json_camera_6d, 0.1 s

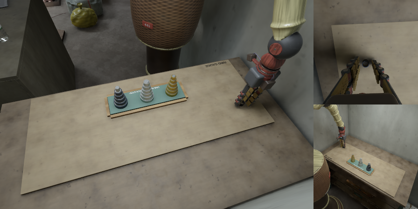R 361 -15 743, -2 56 83, -96 22 -18, 36. Camera 635, 3 -56 -83
{"arm": {"position": [0.361, -0.015, 0.743], "rotation": [0.285, 0.795, -0.535, -0.958, 0.223, -0.180], "gripper": 0.036}}

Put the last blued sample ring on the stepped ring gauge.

{"arm": {"position": [0.361, -0.012, 0.747], "rotation": [0.285, 0.794, -0.536, -0.958, 0.223, -0.179], "gripper": 0.011}}
